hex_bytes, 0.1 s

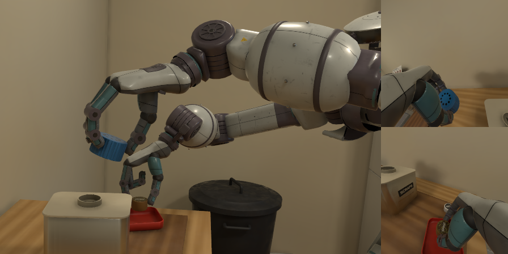R -116 442 1243, 2 93 -37, -100 0 -3, 23, tips 21 27 153, 22 86 155, 9 55 79. L -129 185 818, -34 93 -9, 77 33 54, 51, tips 22 -19 153, 30 -92 155, 6 -89 153. Camera 528, 1 19 98, 100 -6 0

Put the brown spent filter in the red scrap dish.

7DE800856800800800EE08008008008008008008008008007FE800800800800800B24800800800800800800800800800
